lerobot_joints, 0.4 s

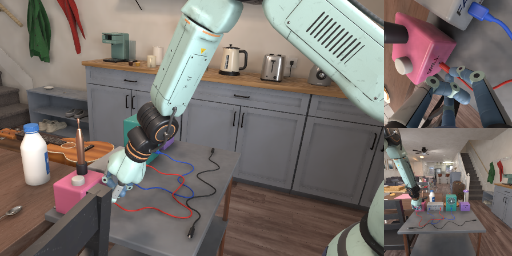R joints 15 40 108 114 12 61, 568 -118 53, 51 2 -86, -85 12 -51, 16, tips 0 28 102, 7 7 145, -7 7 145. Torso joints 274. Base. Camera 242 441 471, 19 -92 -34, -97 -23 6
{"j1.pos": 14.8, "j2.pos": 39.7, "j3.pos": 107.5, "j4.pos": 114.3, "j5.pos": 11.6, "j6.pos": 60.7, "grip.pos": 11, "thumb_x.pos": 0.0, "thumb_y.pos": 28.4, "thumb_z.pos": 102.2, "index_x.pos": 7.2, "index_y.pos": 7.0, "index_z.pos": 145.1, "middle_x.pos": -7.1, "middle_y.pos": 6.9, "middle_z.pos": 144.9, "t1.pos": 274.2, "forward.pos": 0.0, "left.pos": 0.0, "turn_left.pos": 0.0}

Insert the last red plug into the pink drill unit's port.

{"j1.pos": 14.5, "j2.pos": 40.9, "j3.pos": 103.2, "j4.pos": 101.2, "j5.pos": 10.6, "j6.pos": 74.3, "grip.pos": 5, "thumb_x.pos": 0.0, "thumb_y.pos": 28.1, "thumb_z.pos": 102.4, "index_x.pos": -6.0, "index_y.pos": -1.0, "index_z.pos": 136.2, "middle_x.pos": 6.3, "middle_y.pos": -1.7, "middle_z.pos": 136.1, "t1.pos": 274.3, "forward.pos": 0.1, "left.pos": 0.0, "turn_left.pos": 0.0}
